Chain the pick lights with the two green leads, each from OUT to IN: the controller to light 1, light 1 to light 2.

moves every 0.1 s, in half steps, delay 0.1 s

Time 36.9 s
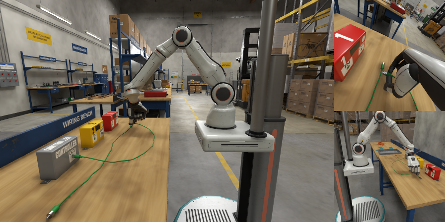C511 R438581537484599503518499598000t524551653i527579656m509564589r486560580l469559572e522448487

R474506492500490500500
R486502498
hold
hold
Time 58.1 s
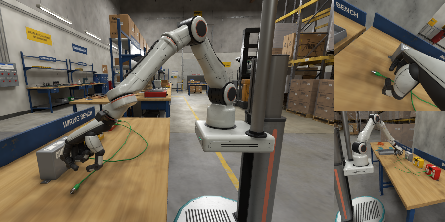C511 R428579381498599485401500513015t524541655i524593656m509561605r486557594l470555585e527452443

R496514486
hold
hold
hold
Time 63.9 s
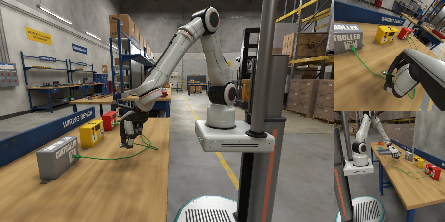C511 R454575429486599492454500589000t524552653i526580656m509564589r486561580l469560572e541441453

R463512581502538500500
R459512583502538500500
R457512583502536500500
R457514581500536500500
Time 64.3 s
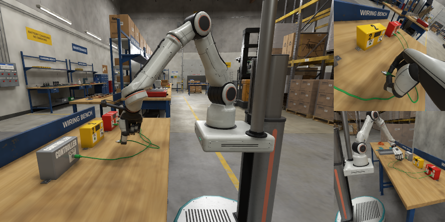C511 R445578447484599497481500598000t524552653i526580656m509564589r486561580l469560572e532444454

R455514577500534500500
R457512561502526500500
R461510537502516502500
R474508518502508502500
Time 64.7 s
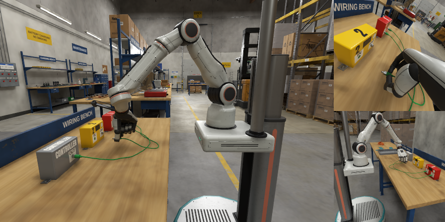C511 R435581463485599500505501600000t524552653i526580656m509564589r486561580l469560572e521450457

R488502506
hold
hold
hold
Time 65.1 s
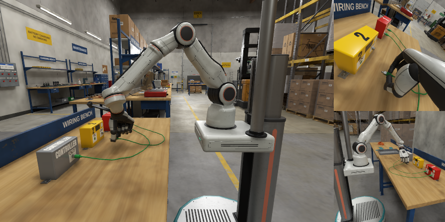C511 R432582465484599501509500600000t524552653i526580656m509564589r486561580l469560572e518453457

hold
hold
R484498502
R464498501500502500500
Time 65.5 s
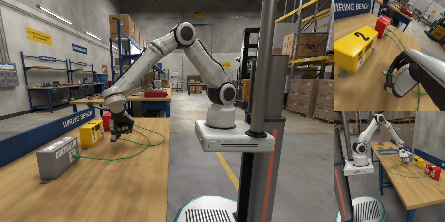C511 R431582465484599502509500600000t524552653i526580656m509564589r486561580l469560572e518453457

R450498503500504500500
R444498503500504502500
R450498503
R460498501
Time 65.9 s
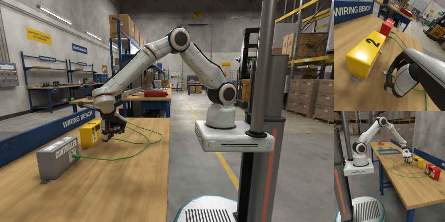C511 R420582465484599502511500599000t524552653i526580656m509564589r486561580l469560572e512459457

R478498502
R490498502
hold
Rt504521489
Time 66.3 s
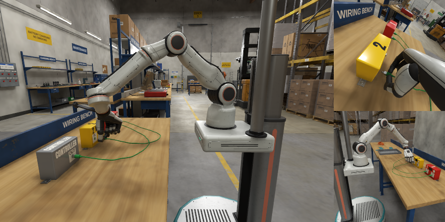C511 R415582465484599502511500599000t524552653i526580656m509564589r486561580l469560572e509462457

hold
hold
hold
hold
R490498502
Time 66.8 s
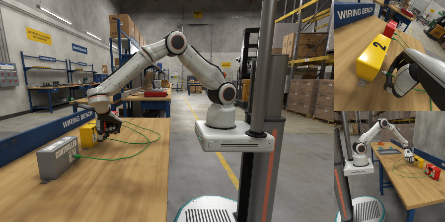C511 R415582465484599502511500599000t525552653i526580656m509564589r486561580l469560572e509462457

R480496502498502498500
R478498502
R482498502
R486498502
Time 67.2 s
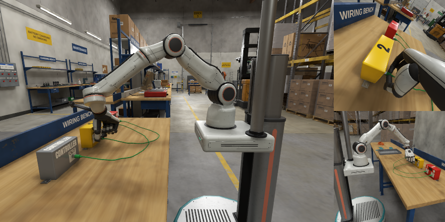C511 R411582465485599501512500599000t524552653i526580656m509564589r486561580l469560572e507465457

R486496500
R484496498
R480496498
R476494498500498502500
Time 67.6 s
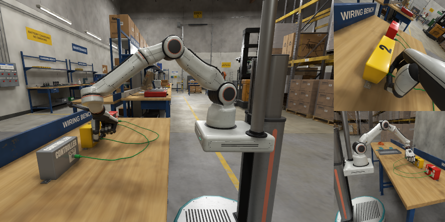C511 R410582465485599502512500599000t524552653i526580656m509564589r486561580l469560572e505467457

R480496496
R478496498
R482496500
R494498502502498506500
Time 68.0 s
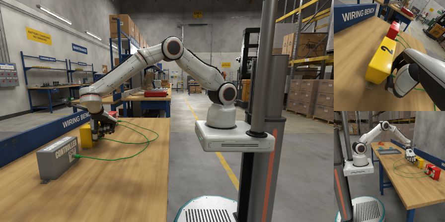C511 R408582465484599502513500599000t521553653i526580656m509564589r486561580l469560572e504468456

R506500502502498510500
R506500500
R504500500500498502500
hold
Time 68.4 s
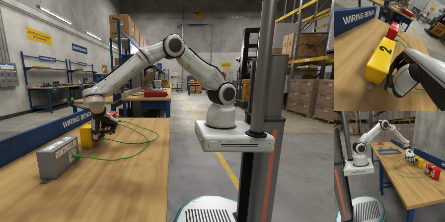C511 R408582465479598502512500599000t522552653i526580656m509564589r486561580l469560572e506465456

hold
Rt503516492i503484491
R504498500t501506498i501494498
R506498500t500499500i499500500
Rt500499500i499501500
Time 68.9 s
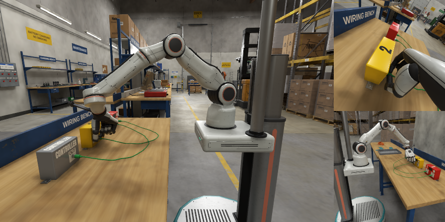C511 R409582465479598502511500599000t523552653i527580656m509564589r486561580l469560572e507465456

R508500502t500498499i500501499
R510498502t500498499i500502499
R516492500t500494500i499506499m500499502r500499502l500499502
R522482500t501488502i498513500m500499508r500500505l500500504
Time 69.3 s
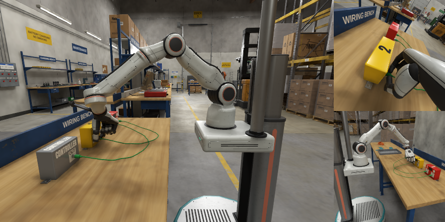C511 R410582465479598502511500599003t523549653i526583656m509564589r486561580l469560572e507464456

R528468502t500485502i497516501m500499508r500497508l500499505
R534456503t500487503i498513503m500500509r500498505l501497508
R546446501i499507502m500499508r500500503
R560440499t500497501m500499507r500498505l501499503
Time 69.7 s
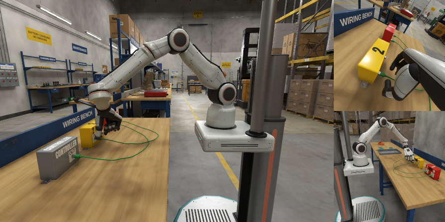C511 R415576464479598502511500599026t523534656i523599657m509563598r486558587l469558579e512458457

R568436501l501500502
R572434501r500498504l501500502
R572436499m500500501r500500503
R566440499l500499502
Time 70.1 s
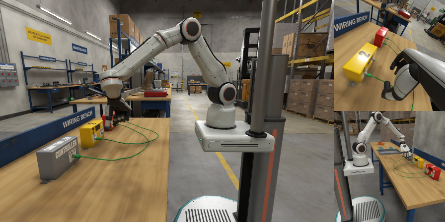C511 R429563464478598502511501599030t523531657i523602658m509562605r486556592l470556583e526446460

R554452501
R538466501
R518484502
R506494502
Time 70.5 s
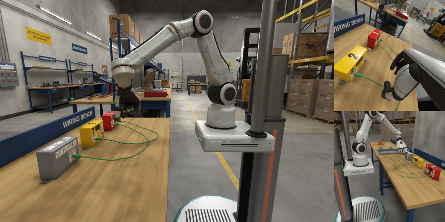C511 R440552464478598502511501599030t523531657i523602658m509562605r486557594l469555585e539439463

hold
hold
hold
hold
